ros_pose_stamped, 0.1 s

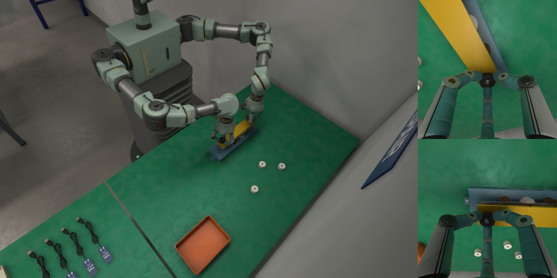R 530 22 905, 0 0 -100, 48 88 0, 23, tips 0 -19 145, 16 10 145, -17 11 145. L 533 221 905, 1 0 -100, -100 -3 -1, 23, tips 0 21 146, 17 -9 146, -17 -9 146. Base. Camera 914 -496 1787, -40 43 -81, 69 72 4
right_pose: {position: {x: 0.5300, y: 0.0217, z: 0.9045}, orientation: {x: 0.249, y: 0.969, z: -0.001, w: 0.000}}
right_gripper: {position: 0.0231}
right_thumb: {thumb_x: 0.0000, thumb_y: -0.0194, thumb_z: 0.1449}
right_index: {index_x: 0.0164, index_y: 0.0098, index_z: 0.1447}
right_middle: {middle_x: -0.0173, middle_y: 0.0105, middle_z: 0.1451}
left_pose: {position: {x: 0.5329, y: 0.2212, z: 0.9048}, orientation: {x: -0.718, y: 0.696, z: -0.003, w: 0.001}}
left_gripper: {position: 0.0235}
left_thumb: {thumb_x: 0.0000, thumb_y: 0.0206, thumb_z: 0.1458}
left_index: {index_x: 0.0168, index_y: -0.0091, index_z: 0.1458}
left_middle: {middle_x: -0.0171, middle_y: -0.0094, middle_z: 0.1457}
base: {forward: 0.0000, left: 0.0000, turn_left: 0.000}

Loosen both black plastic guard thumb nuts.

right_pose: {position: {x: 0.5297, y: 0.0216, z: 0.9045}, orientation: {x: 0.249, y: 0.969, z: -0.001, w: 0.000}}
right_gripper: {position: 0.0081}
right_thumb: {thumb_x: 0.0000, thumb_y: -0.0115, thumb_z: 0.1420}
right_index: {index_x: 0.0065, index_y: 0.0038, index_z: 0.1398}
right_middle: {middle_x: -0.0065, middle_y: 0.0034, middle_z: 0.1393}
left_pose: {position: {x: 0.5315, y: 0.2198, z: 0.9063}, orientation: {x: -0.718, y: 0.696, z: -0.003, w: 0.001}}
left_gripper: {position: 0.0085}
left_thumb: {thumb_x: 0.0000, thumb_y: 0.0069, thumb_z: 0.1397}
left_index: {index_x: -0.0016, index_y: 0.0004, index_z: 0.1360}
left_middle: {middle_x: 0.0015, middle_y: 0.0012, middle_z: 0.1362}
base: {forward: 0.0000, left: -0.0002, turn_left: 0.000}
